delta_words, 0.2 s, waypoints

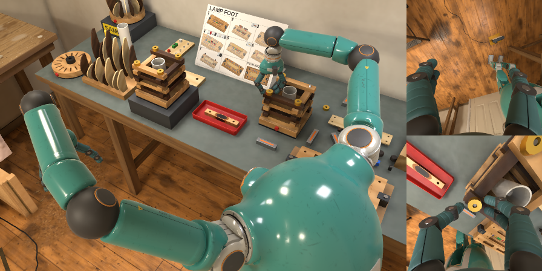R 211 926 1112, 0 100 -1, 99 0 16, 36, tips 0 -27 145, 12 26 146, -12 26 146. L -391 754 601, 0 100 1, 84 -1 54, 126, tips 0 75 145, 12 -74 147, -12 -74 147. Base. Camera 1112, -4 73 69, 100 5 0

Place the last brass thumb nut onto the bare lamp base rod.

R up 22 open 1t500500499i500500500m500500500 L right 0 B500500500
